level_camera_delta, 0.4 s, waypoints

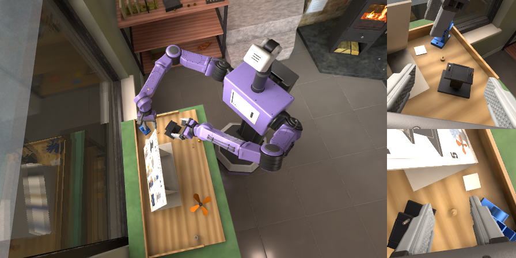R -359 1141 503, -4 94 -33, -100 -3 3, 49. L -179 1088 472, -74 57 36, 46 3 89, 94. Base. Camera 1314, -8 92 39, 100 9 0

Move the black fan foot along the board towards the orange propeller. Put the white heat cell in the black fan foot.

R444604464525493496500 L446585559493509482500 B500500500
